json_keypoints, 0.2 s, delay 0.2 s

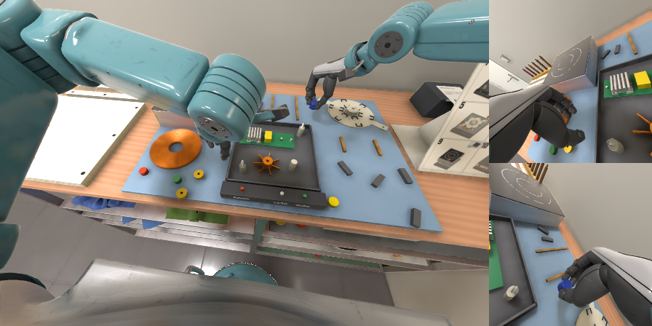R 625 -144 92, 0 0 -100, 86 51 0, 13, tips 15 31 124, 24 60 126, 6 59 125. L 412 104 87, 0 0 -100, -76 -65 0, 34, tips 15 -22 125, 24 -72 126, 7 -72 125. Base. Camera 168 9 390, 57 7 -82, 13 -99 0
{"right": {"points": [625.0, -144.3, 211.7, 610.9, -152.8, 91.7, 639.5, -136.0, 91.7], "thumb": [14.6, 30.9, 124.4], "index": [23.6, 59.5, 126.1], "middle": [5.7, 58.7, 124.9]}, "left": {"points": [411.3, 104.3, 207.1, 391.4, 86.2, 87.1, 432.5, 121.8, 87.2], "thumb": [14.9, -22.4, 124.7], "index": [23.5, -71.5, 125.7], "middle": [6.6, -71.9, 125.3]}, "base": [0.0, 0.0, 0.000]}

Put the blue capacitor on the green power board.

{"right": {"points": [554.9, -88.3, 217.8, 545.7, -93.2, 97.9, 563.7, -84.4, 97.8], "thumb": [19.4, 62.1, 111.3], "index": [20.6, 40.9, 117.9], "middle": [5.8, 47.2, 118.9]}, "left": {"points": [365.8, 138.3, 200.4, 351.6, 115.6, 80.2, 380.2, 162.6, 80.5], "thumb": [15.0, -21.9, 124.8], "index": [23.5, -71.8, 125.7], "middle": [6.6, -72.3, 125.3]}, "base": [0.0, 0.1, 0.000]}
